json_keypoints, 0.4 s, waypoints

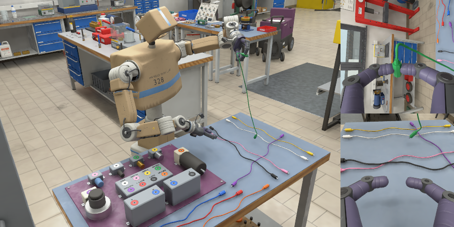R 463 -93 89, 43 75 -50, 87 -50 0, 26, tips 0 -22 130, 0 21 130. L 563 22 489, 62 -71 -34, -41 8 -91, 6, tips 0 12 129, 0 -11 130. Base. Camera 1101 -1352 906, -53 73 -44, 82 57 -4
{"right": {"points": [410.5, -183.2, 148.9, 442.8, -81.7, 88.9, 482.5, -104.7, 89.0], "thumb": [0.0, -21.6, 129.8], "index": [0.0, 20.9, 130.5]}, "left": {"points": [489.3, 107.2, 529.8, 558.0, 23.3, 476.7, 568.8, 21.2, 500.4], "thumb": [0.0, 11.7, 128.7], "index": [0.0, -10.9, 130.1]}, "base": [0.0, 0.0, 0.000]}

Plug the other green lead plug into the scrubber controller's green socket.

{"right": {"points": [410.5, -183.1, 148.9, 442.5, -81.6, 88.9, 482.7, -104.8, 89.0], "thumb": [0.0, -22.3, 130.7], "index": [0.0, 20.7, 130.2]}, "left": {"points": [489.3, 106.5, 522.3, 559.2, 22.3, 472.0, 567.4, 20.7, 490.1], "thumb": [0.0, -9.4, 113.5], "index": [0.0, 23.0, 97.1]}, "base": [0.0, -0.1, 0.000]}
